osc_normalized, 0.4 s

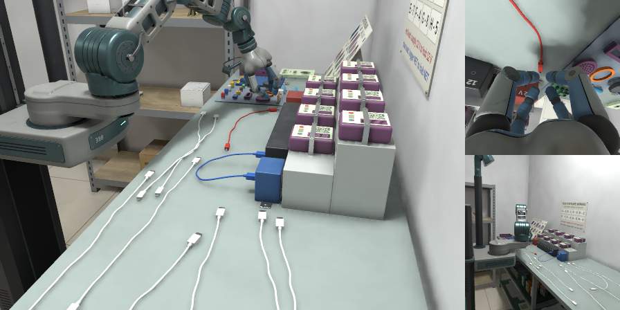R 484 512 872, 38 20 -91, 22 93 29, 24, tips 0 -21 157, 22 0 157, 0 22 157, -22 0 158. Base. Camera 743 -795 1276, -26 86 -44, 96 28 -1

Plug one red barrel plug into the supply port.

[0.109, 0.028, -0.176, -0.063, -0.031, -0.109, 0.70, 0.000, 0.000, 0.000, 0.000, 0.000, 0.000, 0.000, 0.000, 0.000, 0.000, 0.000, 0.000, 0.000, 0.000, 0.000]
